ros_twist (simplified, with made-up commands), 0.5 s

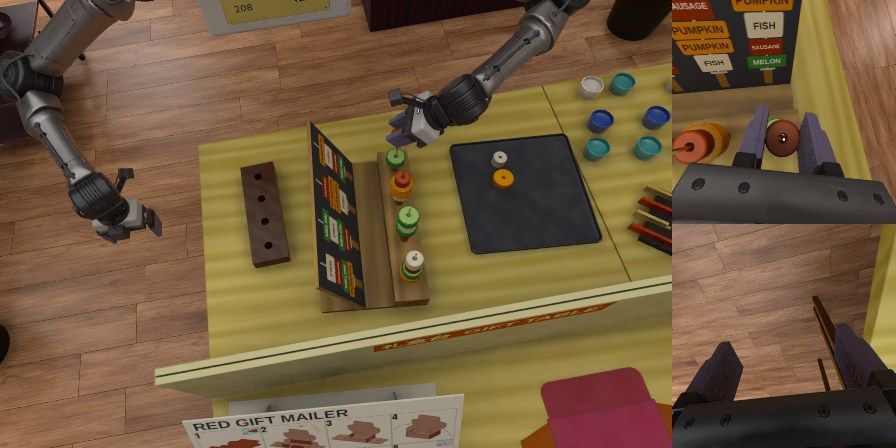R 377 -413 88, 0 0 -100, 0 100 0, 94. L 301 211 205, -22 -63 -74, -94 34 -1, 31. Base. Camera 877 36 1047, -41 1 -91, 15 99 -5

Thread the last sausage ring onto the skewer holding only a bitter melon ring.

right_twist: {linear: {x: 0.000, y: 0.000, z: 0.000}, angular: {x: 0.00, y: 0.00, z: 0.00}}
right_gripper: {position: 0.094}
left_twist: {linear: {x: 0.000, y: -0.001, z: -0.120}, angular: {x: 0.00, y: 0.00, z: 0.00}}
left_gripper: {position: 0.028}
cmd_vel: {linear: {x: 0.000, y: 0.000}, angular: {z: 0.000}}
